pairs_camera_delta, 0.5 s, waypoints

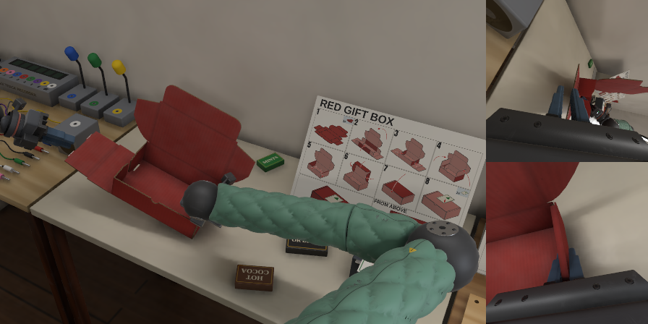R -93 129 1355, -3 22 98, 87 48 -8, 9. L -458 -53 1390, 80 28 53, 60 -47 -65, 15. Base. Camera 948, -1 -80 -60

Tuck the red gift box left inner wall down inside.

R: position x=+1 y=+0 z=+0 rotation rx=+0.9 ry=-1.4 rz=+1.4 grip=-9 | L: position x=+40 y=+24 z=+7 rotation rx=-0.8 ry=+1.9 rz=-2.5 grip=-3 | base forward=+0 left=+0 turn_left=+0.1
